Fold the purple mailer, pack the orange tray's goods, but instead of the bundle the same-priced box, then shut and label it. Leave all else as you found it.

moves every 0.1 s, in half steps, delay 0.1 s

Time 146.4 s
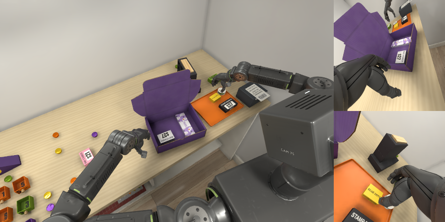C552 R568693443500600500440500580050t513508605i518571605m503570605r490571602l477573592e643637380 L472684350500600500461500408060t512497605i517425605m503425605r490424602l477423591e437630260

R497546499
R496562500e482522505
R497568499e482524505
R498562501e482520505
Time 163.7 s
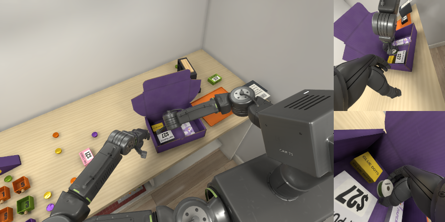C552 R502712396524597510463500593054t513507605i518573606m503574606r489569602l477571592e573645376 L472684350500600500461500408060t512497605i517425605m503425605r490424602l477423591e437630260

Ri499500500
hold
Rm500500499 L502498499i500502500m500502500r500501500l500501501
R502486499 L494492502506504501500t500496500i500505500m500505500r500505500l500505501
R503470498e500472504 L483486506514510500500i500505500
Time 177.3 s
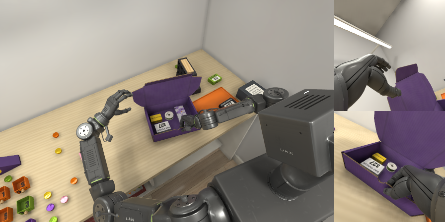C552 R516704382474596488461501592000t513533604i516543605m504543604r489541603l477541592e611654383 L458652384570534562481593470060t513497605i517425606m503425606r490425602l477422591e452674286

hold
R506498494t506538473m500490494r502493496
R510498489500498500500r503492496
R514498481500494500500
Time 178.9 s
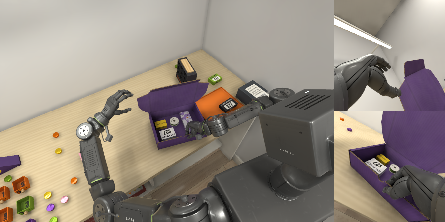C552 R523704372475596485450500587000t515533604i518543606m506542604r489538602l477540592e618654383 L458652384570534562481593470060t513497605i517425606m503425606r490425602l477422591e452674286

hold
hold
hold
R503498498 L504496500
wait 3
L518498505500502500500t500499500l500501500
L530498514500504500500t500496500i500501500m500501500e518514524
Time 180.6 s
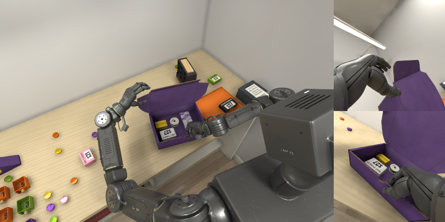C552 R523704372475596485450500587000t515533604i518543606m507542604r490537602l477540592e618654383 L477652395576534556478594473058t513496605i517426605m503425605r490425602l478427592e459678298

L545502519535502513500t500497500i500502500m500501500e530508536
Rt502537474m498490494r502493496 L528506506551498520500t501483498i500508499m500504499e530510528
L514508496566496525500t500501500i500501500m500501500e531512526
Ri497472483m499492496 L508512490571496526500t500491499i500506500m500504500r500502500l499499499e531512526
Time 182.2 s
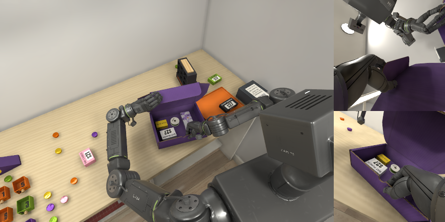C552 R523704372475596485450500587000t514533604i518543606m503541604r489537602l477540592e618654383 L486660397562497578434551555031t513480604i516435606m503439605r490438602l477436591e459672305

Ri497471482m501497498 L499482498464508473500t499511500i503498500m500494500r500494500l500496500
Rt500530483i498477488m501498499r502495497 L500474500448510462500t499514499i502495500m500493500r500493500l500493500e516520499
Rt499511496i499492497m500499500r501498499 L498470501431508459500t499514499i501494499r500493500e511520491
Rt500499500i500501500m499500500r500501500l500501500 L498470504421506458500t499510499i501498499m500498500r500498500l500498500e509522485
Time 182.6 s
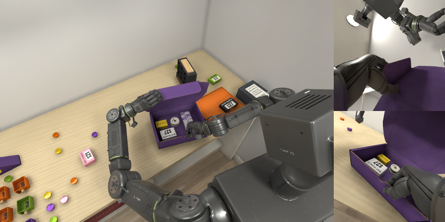C552 R523704372475596485450500587000t514533604i518543606m503541604r489537602l477540592e618654383 L486658397565501576441565549046t513490605i519431606m503432605r490432602l477431592e461674305

Rt500499500i500501500m500501500l500502500 L487470501419504462500t498508499i500497499m500498500r500498500l500500501e505520482
R502496499t500499500i500502500m500502500r500502500l500503500 L469472496424502466500t499502500i499501500m500501500r500500499e501514483
R503482498500504500500t500499500i500502500m500503500r500503500l500503500 L437478483442502473500t500495501i499500501m500498500r500498500l500498500
R503464498500510500500t500498500i500503500m499503500l500503500 L410488474464500485500t501495501i499504501m500503500r500503500l500501500
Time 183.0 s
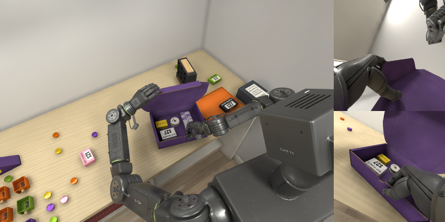C552 R523704372475596485450501587001t515531604i517546606m503543605r489539602l477542592e618654383 L485655397569519570459590516061t512501604i519426605m503429605r490428602l477427592e462677302

R506440501501516502500t499492499i500509499m500510500r499511500l500512500e490456514 L407502469492498505500t501491500i499506500m500505500r500505500l500503500
R510426508507518500500t499487500i500513499m500514500r499515500l500517500e484426520 L421514470514496526500t500490500i499504500
R518428517523502499500t499484500i500517499m501517500r500518501l500518500e492396521 L446526475536496548500t500495500i500505500m500503500r500503500l500503499
R526442526543480496500t499489501i500512500m501513501r501512500e508394516 L465532479550494563500t500495500i500503500l500503499e472462497
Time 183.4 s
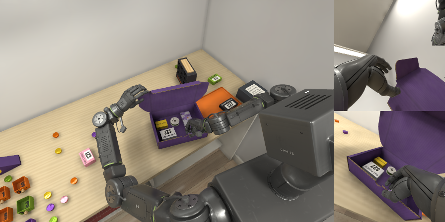C552 R524697372474596487456500590017t514524604i517554605m503552605r489549602l477553592e617649385 L471654394569526568461592505047t513492604i518432605m503433605r490433602l477429592e458675300

R534456535559462496500t499495500r501511500l500508500e530414507 L477536482558494572500t500491499i500505499m500503499r500501500e457448485
R540466541567452493500e549440499 L481538481562494575500t500499500i500501500m500501500e452444473
R541470542569448494500m500501500e568470492 L481542481563494576500t500500501e457454470
R542472544571446493500e581484486 L481544481563494576500t500502500e472472471
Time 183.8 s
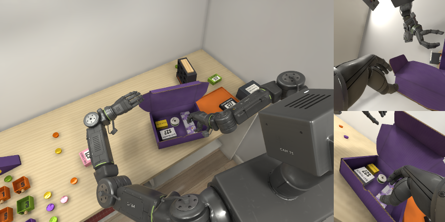C552 R528689378475596510444478580039t513514604i517565605m504565606r489564602l477566592e620635386 L465660391557527578431568526036t513484604i518436605m503436605r490434602l477432591e453668298

R542474547571446493500e587490480 L482542483559494574500m500499500e482488469
R545476548571446493500e591488475 L483538485556494569500e488496470
R546476549571446493500e592490470 L487532487545496556500e491498482
R546476549572446494500e593492464 L491524489535496544500e494502480
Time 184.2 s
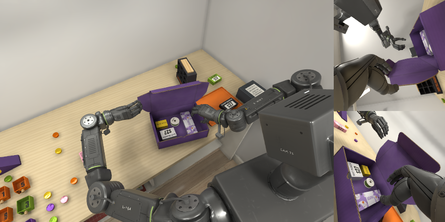C552 R534684387472588538423456546039t513514604i517566605m504565605r489566602l477567592e633632384 L462667389544520588411524539039t513486604i518435606m503434605r490434602l477432591e448665292

R546476549572446494500 L495514492522498527500
R546478549572446494500
R546478549572446494500 L501500497
R544480550569446494500e576524452
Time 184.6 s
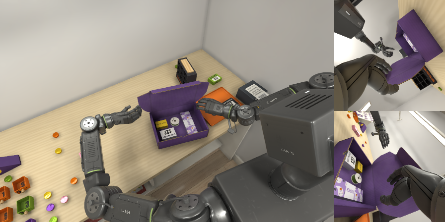C552 R540680395460569560414448502039t513513604i517566605m504565605r489566602l477567592e647632378 L460670388539514591408501540039t513486604i518435606m503434605r490434602l477432591e448665289

R541484545562454494500e560532457
R536488538551462494500e547534463
R531490534543470494500e531528473
R530490536543470494500e512496490
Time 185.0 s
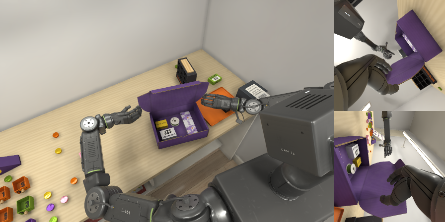C552 R546676403444548567418457463039t513513604i517566605m504565605r489566602l477567592e658636371 L460670388539514591408500540039t513486604i518435606m503434605r490434602l477432591e448665289

R531486542553464494500e499456506
R536482546561456495500
R538480545561450492500
R539482542558452491500
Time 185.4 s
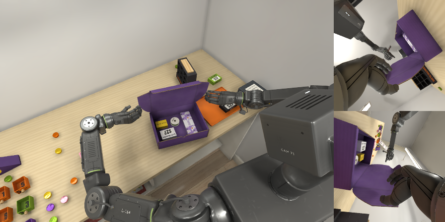C552 R550673410433531568426472439039t513513604i517566605m504565605r489566602l477567592e659633370 L460670388539514591408500540039t513486604i518435606m503434605r490434602l477432591e448666289

R533486533548460490500
R525490524536470494500
R514492515523482495500
R506494506
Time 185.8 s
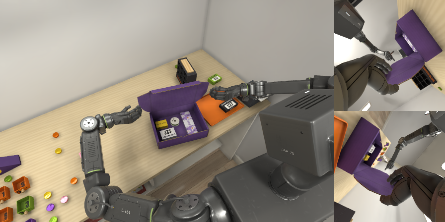C552 R556671416420516557441495419039t513513604i517566605m504565605r489566602l477567592e656625372 L460670388539514591408500540039t513486604i518435606m503434605r490434602l477432591e448666289

R503496501504496500500
hold
R501498497
hold
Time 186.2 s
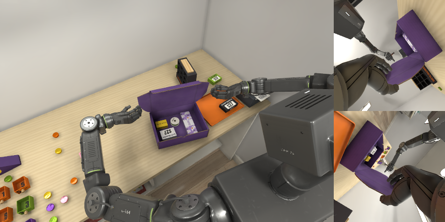C552 R556670417417514554445500416039t513513604i517566605m504565605r489566602l477567592e655624373 L460670388539514591408500540039t513486604i518435606m503434605r490434602l477432591e448666289

hold
hold
hold
R499498498 L501500497
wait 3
R490500504t500501500i500499500m500499500r500499500l500501500 L504500510i500501500m500501500r500501500l500501500
R480502510500502500500t500504500i500498500l500499500 L510502522t500497500i500502500
R465504520t500509499i500495499m500497499 L515504542500502500500t500491499i500505499m500502499r500501500
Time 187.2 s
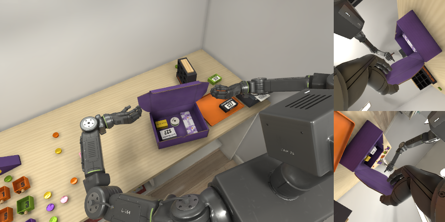C552 R556670417417514554445500416039t513514604i517565605m504565605r489566602l477567592e655624373 L460670388539514591408500540039t513486604i518435606m503434605r490434602l477433591e448666290

R457506525500504500500t500500501i500499500m500499500 L520506554t500498500i500502500m500501500r500501500
R457506525 L519506556498502501500t500502500i500499500
R464504521t500498500i500499500m500498500r500497500l500499500 L517504546t500502501i500500501m500502501r500503500l500503500
R476502511t500506499m500499500l500497500 L516500528t500498500i500502500m500500501
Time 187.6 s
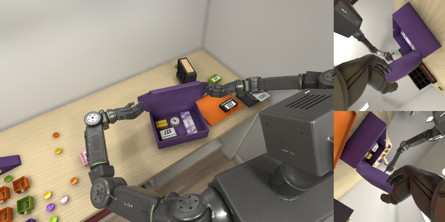C552 R550671421418514555444500417034t513516605i517563605m504564605r489565602l477566592e649625377 L462671396540514590409500541033t513483604i518438605m503436605r490435602l477433591e451666298

R485500502t500503500i500498500m500498500r500498500l500500499 L512498511501500502500t501488498i500507499m500502499r500505500l500506500
R491498496t500505500i500498500r500496500l500495500 L509498504t500497501i500503500m500505500
R492498495t501516496i500491499m500494499r500494500l500494500 L509498499t501491498i500506499m500504499r500506500l500506500
R494498494t500503500i500496500m500495500r500495500l500496500 L509498499t499503501i500501500m500501500r500502500l500502500
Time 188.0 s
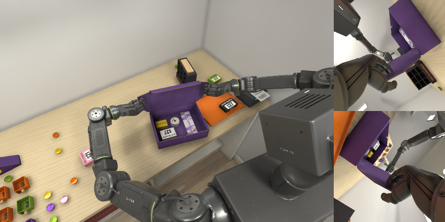C552 R546671422418514556444500417029t513520604i517561605m504562605r490562602l477564592e646626378 L464671399541514590409500541024t513477604i518442605m503438605r490440602l477439591e452665302

R496498493t500501500i500497500m500495500r500495500l500495500 L510500496t499498500i500505500m500505500r500505500l500505500
R495500489t500493502i500498501m500496501r500500499l500495500 L510500494m500504500r500505500
R495500484t500496501i500497501m500501500r500501500 L511500488t500497500i500504500m500504500r500505500l500504500
R495500482i500496500l500495500 L515498486t500497500i500504500m500505500r500504500l500504500
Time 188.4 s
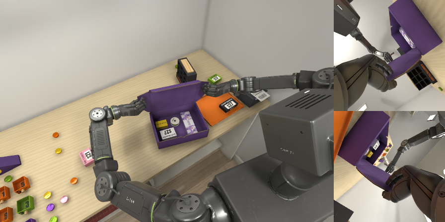C552 R545671422418514556444500417019t513524604i517556605m504556605r489556602l477557592e646626378 L466671400541514590409500541019t512476604i518446605m503444605r490445602l477444591e452666301

R494500480i500494500l500495500 L514498484t500502500i500505500r500501500l500504500
R496500479i500494500l500495500 L516500485m500505500l500504500
R494500480t501515496i500494498m500496499r500498499l500498500 L517500486i500503500m500505500r500499500l500503500
Rt503531487i500487493m500491497r500496499e492490503 L514500489t501495500m500501500r500501500l500503500
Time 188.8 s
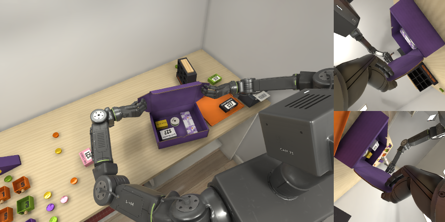C552 R544672419418514556444500417020t513521605i517550606m504558605r489558602l477551592e647626378 L468672398540514590409500541016t512478605i518451605m503449605r490448602l477449591e452667298

R498498489t506542476i499481489m500488495r500494498e484478505 Lt503476493i499510496m500503498r500503499l500504500e496496498
Rt505533480i499480489m500490496e475464509 Lt505461481i499518491m500506496r500505498
R498498497t504529483i498479488m500490496r501496499l500496499e475466509 L505498497t505463480i499518490m501510495r500505498
R497500492i498477487m501490496l500497499 L508500495t504472484i499518490m501512494r500505498
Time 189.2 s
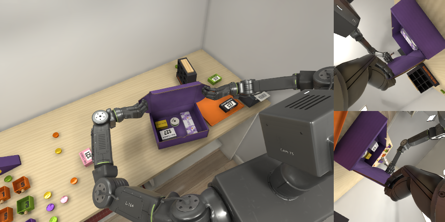C552 R544672417418514555444500417001t513536601i518547604m503552603r489553601l477551592e646623378 L469672396541514590409500541002t513468602i517456604m503451604r490450601l477453591e451667297

R495498489500504500500t505529482i499476487m501489496 L512498492500498500500t505470482i499520488m501512494
R495498489500508500500i498476487r500498500e508510497 L512498492500494500500t505468480i498522487m500513494r501504499l499501500
R494498490500514500500t505531481i498476487e516522495 L511498495500486500500t505467480i498523487m500513494l499503500
R490496492501522502500e525536491 L512498500500478500500l500504500
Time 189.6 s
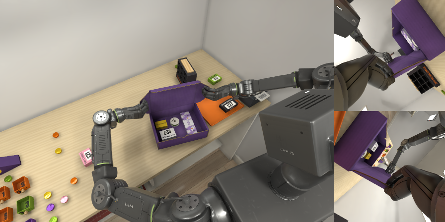C552 R543672416419514557443500418000t513535601i517545604m504548603r490550600l477548591e644621379 L470672396540514590409500541000t513467602i518457603m505454603r490453600l477454591e451668295

R486496490501530502500i498475486m500491496r500498500 L516498499500470500500e502524458
R481496486501538502500 L522498498500462500500t505466478i498523486r500502499e504530450
R482496483501542502500e533588481 L526498496500460500500e503526446
R483498477500538500500i498474484r500498500 L526498493502460499500e498518449
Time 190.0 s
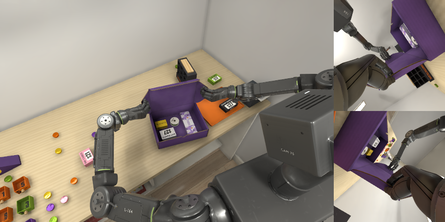C552 R542671416428513568432499427000t513536602i518545605m504547603r490549601l477548591e649628377 L472672396527515595404500528000t513468602i517458604m507456603r490455600l477457592e450670289

R485498476500532500500 L525498494502464499500r500501500l501502499
R482500476499532498500r500497499e482512509 L526500496502464499500
R479500478499536498500 L527500497501462502500
R478500483501542497500 L529500498501458502500
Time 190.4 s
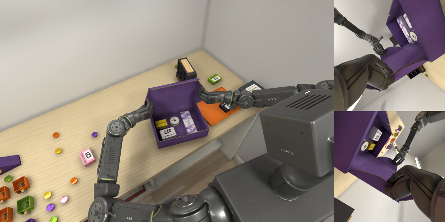C552 R539671414442513580419499442000t514536602i518545605m504547603r490548601l477548591e651637375 L475672395507515599400500507000t513468602i517458604m507457603r490456600l477458591e450672281

R477502486501546497500 L532500501501456502500e464442485
R479502490501544497500 L536498501502462499500e476460496
R483502492501540497500 L530498502503466498500e507514500
R484502494501536497500 L524498501503470498500
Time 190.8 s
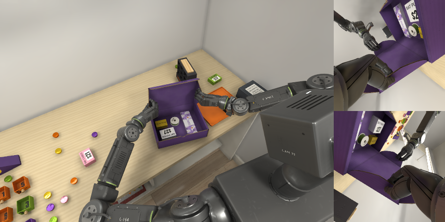C552 R536671412462514591408499462000t514537602i518545605m504547603r490548601l477548591e643633380 L478672396484515598401498484000t513467602i517458604m507457603r490456600l477458591e446666278

R484500494500534500500t503529482i498473483r500497499l501498500 L519498504503466498500t506467479i498523485r500501500l502501500
R484498494500538500500 L514498503502460499500
R488500489501534502500 L509500499503462501500
R492502484503526501500 L506504491504468500500t505467480r500502499
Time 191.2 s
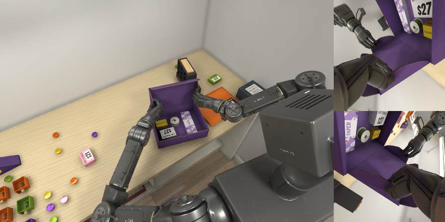C552 R534672412480514597402500480000t514537602i518545605m504546603r490547601l478548591e634633384 L481672396469514594405499468000t514467602i517458604m507457603r490456600l478457592e454678279

R500510474507514500500e467516507 L507510477508482502500
R507518462510502501500e487522501 L509518466509494504500
R513526456511496502500e501530497 L508526457510504505500
R515532453511492502500e513548491 L509530454509508504500
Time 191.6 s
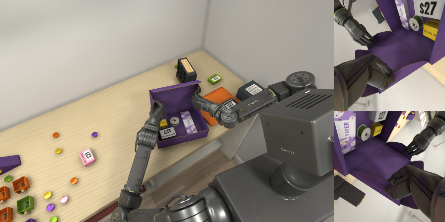C552 R534673409491511599400500491000t513537602i517546605m504546603r490546600l478547591e628636385 L482673394457511590410500457000t514467602i517458604m507457603r490457600l479458592e463688276

R516536454510492501500t503528483i498472482r500497499l499499500e522560486 L507536455509508504500
R515540457510492501500e524568482 L508540457507508503500i498524484l499501499
R513544461508492502500e521564482 L506544461508508505500
R513548465508490502500m500494498l500499500e522560479 L506546465507508503500
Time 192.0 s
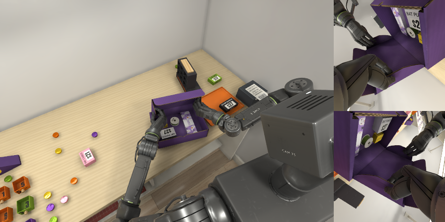C552 R537677402487505599401500487000t513536602i517546605m504546603r490545600l477546591e630643383 L484677387461505592408500461000t514467603i517458604m507457603r490457600l479458591e462687267

R513550468508490502500e524558478 L505550466508508502500
R512552474507490500500e523554476 L505552471508508502500
R509552477507492500500e513544483 L504550476507508503500
R508546483507494500500 L502546480507506503500
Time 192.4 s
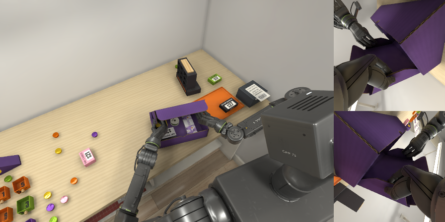C552 R538684396482500598402500482000t513536602i517545605m503545603r490544600l477545591e634653380 L485684381465500594406500465000t514467603i517458604m507457602r490457600l478459591e460685261

R506536487 L500534486504504502500m497508496r500502499
R503522493503498501500
Lm499505498
Lm502499502l499500500
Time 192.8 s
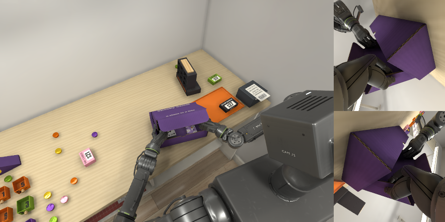C552 R539690394479496598402500479000t513536602i517545605m503545603r490544600l477545591e635657378 L485690379468496595405500468000t513467603i517458604m502458602r490457599l478458591e459684258

hold
Lt505467480i498524484m500503499
Rt502520490i499481490m500497499l500499500 Lt504468480m500506497
Rt500505498i500495498m500499500l500499500
Rt500499500i500501500m500501500r500501500l500501500 Lm501504498r501503499l499501500
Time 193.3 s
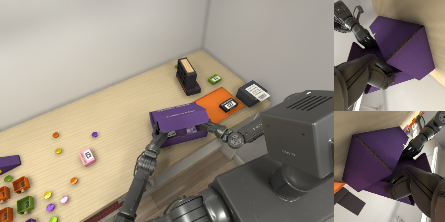C552 R539690394479496598402500479000t513535602i517545605m503545603r490544600l477545591e635657378 L485690379468496595405500468000t513467603i517458604m503457604r490457599l477458591e459684258

Rt500499500i500502500m500502500r500502500l500503500
Rt501500500i500503500m500503500r500503500l500504500
Rt501499499i500503500m500503500r500503500
R501498497t501495500i500508500m500507501r500507501l500507500
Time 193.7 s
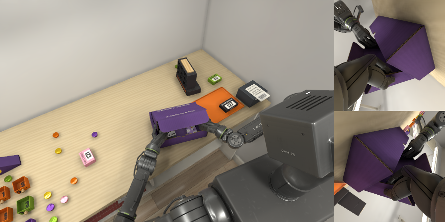C552 R539691394479496598402500479003t512531603i517547605m503547603r490546600l477547591e635657378 L485690379468496595405500468000t513467603i517458604m503457604r490457600l476458591e459684258

Rt501493500r500507502l500507500
Rt501493501m500505501r500506502l500508500
Rt501495501m500503501r500504501
R502500496t500498501 Lt504468481m500505498r500502499l501502500
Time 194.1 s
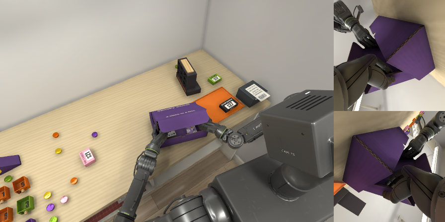C552 R539690394479496598402500479017t513524603i517554605m503553604r490553601l477555591e635657378 L485690379468496595405500468000t513467603i517458604m504457604r490457600l476458591e459684258

R509502487t500501500m500501501
R516506473e519518485
R523510450e529538472
R529512434e536552460 Lm501504498l500501499
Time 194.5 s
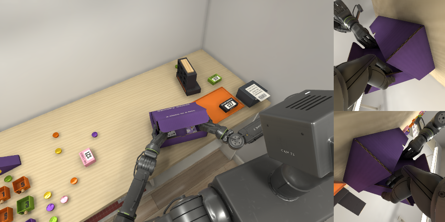C552 R540691393479496598402500479020t513523604i517555605m503555605r490555602l477558591e635658378 L485690379468496595405499468000t513467603i517458604m503457604r490457599l477458592e459684258

R541512427e546550454
R556508436500500500500t500496500i500505500m500505500r500505500l500505500e563534450
R575500464494500499500t500490500i500511500m500511500r500511500l500509500
R583488499483500496500t500485500i500515500m500515500r500515500l500515500 Lt503468481i498525483m500505497
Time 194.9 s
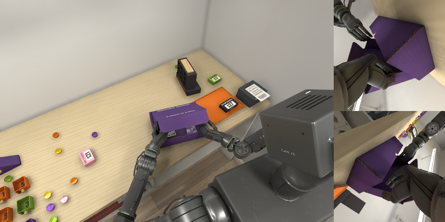C552 R546693382479497598402500479021t513522604i517556605m503556605r490557602l477559591e642665371 L485690379468496595405500468000t513467603i517458604m504457604r490457599l477458591e459683258

R572474539460502493500t500487500i500512500m500512500r500512500l500509501
R554462565438502488500
R537454581421504484500l500502500
R528450584415504483500
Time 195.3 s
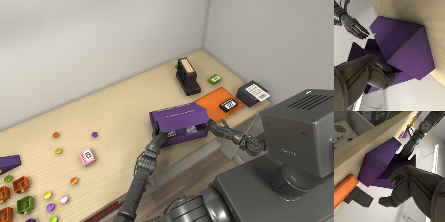C552 R557691386479514597402500479051t513508604i517571605m503571605r490572602l477572592e656656367 L485690379468496595405500468000t513467603i517458604m503457604r490457599l477458591e459683258

R522446583414504484500
R515440576411508488500t500498500i500503500m500503500r500503500l500503499e510386512
R503434557416516494500t500492500i500509500m500508500r500508500l499508497e488398522 Le500502500
R487426535422528500500t500490500i500511500m500511500r500510500l499509497
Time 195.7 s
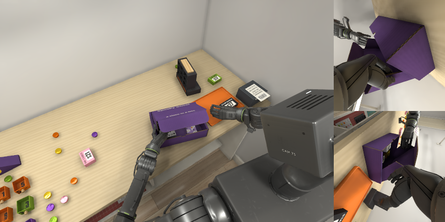C552 R561685399485557581402502481054t513506604i517572605m503572605r490573602l477574592e662638367 L485690379468496595405500468000t513467603i517458604m503457604r490457599l477458591e459683258

R468422506432544505500m500508500r500508500
R455418481438558506500
R444416464443568508500
R439418456446572508500t500498500i500501500m500501500r500501500l500501499
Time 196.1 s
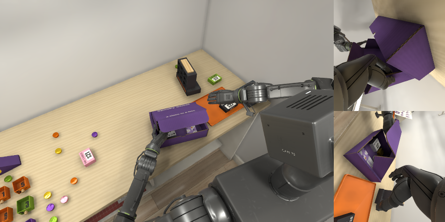C552 R558674402497584554400496501074t513496604i517583605m503583605r490583602l476583588e656627372 L485690379468496595405499468000t513467603i517458604m503457604r490457599l477458591e459683258

R432424453449572509500e399444546
R424438451450570508500e389444542
R406458449459564507500l500502499e367438537
R388480448465556505500e352422525
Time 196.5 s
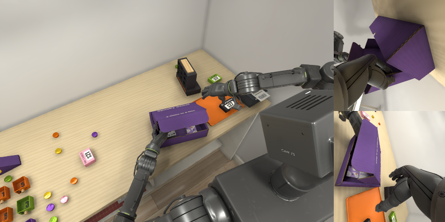C552 R548663394509596526408498540077t513494604i517584605m503584605r490584602l477581589e641618380 L485690379468496595405499468000t513467603i517458604m503457604r490457599l477458591e459684258

R376498446472550504500e338414511
R372512449476548503500e333420495
R372518451478546502500e333436483
R373520453478546502500e338464477 Lt503469482m500504498r501503499l501502499
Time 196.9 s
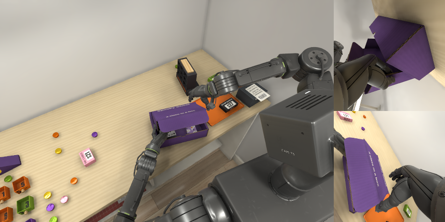C552 R530661386512599505424506565077t513494604i517584605m503584605r490584602l477583589e617606383 L485690379468496594405500467000t513467603i517458604m503457604r490457599l477458591e459683258

R377520455479544504500e352490476
R388520458481540503500e368510475
R409518465483532504500e396502471
R434512475488522503500e425494472
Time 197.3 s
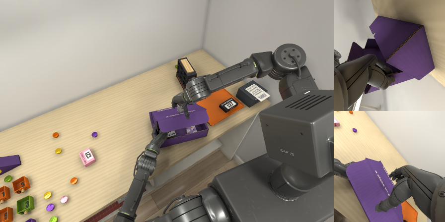C552 R510664378511599490442514580077t513494604i517584605m503584605r490584602l477583589e593602379 L485690379468496594405500467000t513468603i517458604m503457604r491457600l477458591e459684258

R463506486
hold
hold
hold
